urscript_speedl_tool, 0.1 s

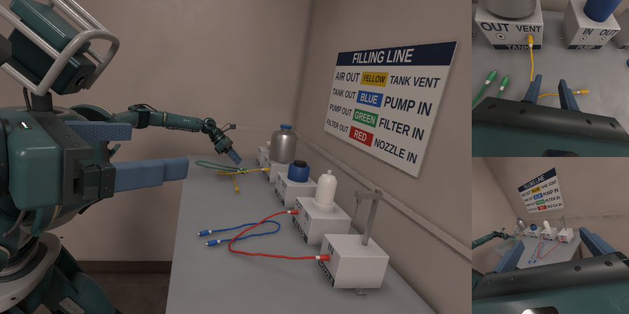R -90 90 303, 71 7 70, 69 8 -71, 110. L 49 393 1260, 72 68 -14, -18 -1 -98, 34. Base. Camera 495, 3 29 96, 100 -10 0

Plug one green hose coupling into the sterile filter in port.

speedl(in_tool([0.000, 0.000, 0.000, 0.00, 0.00, 0.00]), a=5) # right
rq_move(0) # right
speedl(in_tool([0.000, 0.000, 0.000, 0.00, 0.00, 0.00]), a=5) # left
rq_move(177) # left
set_base([0.000, 0.149, -0.01])
